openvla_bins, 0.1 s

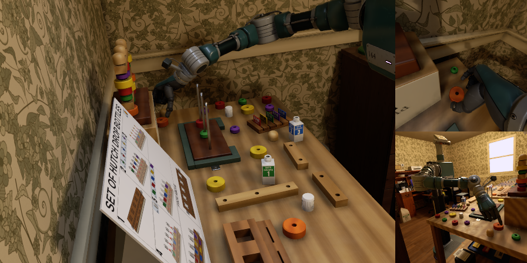R -131 -73 1311, -21 96 18, -69 -28 67, 43, tips 15 7 124, 15 86 125, 7 44 74, -10 40 66, -22 39 60. Base. Camera 572, -10 -89 -45

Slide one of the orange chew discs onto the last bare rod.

128 135 131 128 128 128 94 128 128 128 128 128 128 128 128 128 128 128 128 128 128 128 128 128 128
